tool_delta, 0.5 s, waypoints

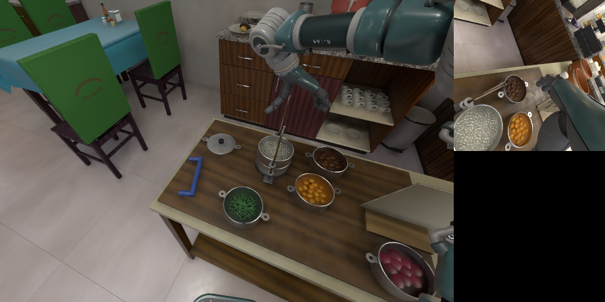R 192 334 444, 0 98 -21, 98 5 21, 96, tips 15 -32 110, 21 126 110, 4 126 111, -12 127 109, -30 122 87. Base. Head 7 49. Camera 601, 0 75 66, 100 0 0

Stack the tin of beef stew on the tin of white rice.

R485608569486503437500t500500500i500500501m500500500r500500500l500500500 B500500500
